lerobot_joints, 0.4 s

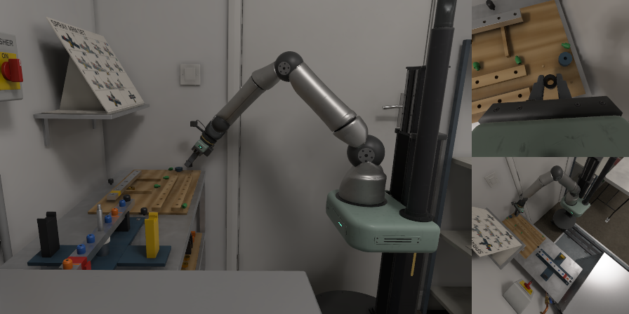R joints 19 39 -14 95 66 21 105, 661 -294 60, 61 -12 -78, -17 -98 1, 24. Torso joints 348. Base. Camera 478 1070 403, -1 -97 -23, -100 1 1
{"j1.pos": 18.8, "j2.pos": 39.0, "j3.pos": -14.0, "j4.pos": 94.8, "j5.pos": 65.5, "j6.pos": 20.6, "j7.pos": 105.4, "grip.pos": 21, "t1.pos": 347.5, "forward.pos": 0.0, "left.pos": 0.0, "turn_left.pos": 0.0}

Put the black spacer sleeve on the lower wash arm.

{"j1.pos": 8.0, "j2.pos": 35.4, "j3.pos": -15.9, "j4.pos": 97.2, "j5.pos": 57.6, "j6.pos": 24.1, "j7.pos": 110.2, "grip.pos": 0, "t1.pos": 347.5, "forward.pos": 0.0, "left.pos": 0.1, "turn_left.pos": 0.0}
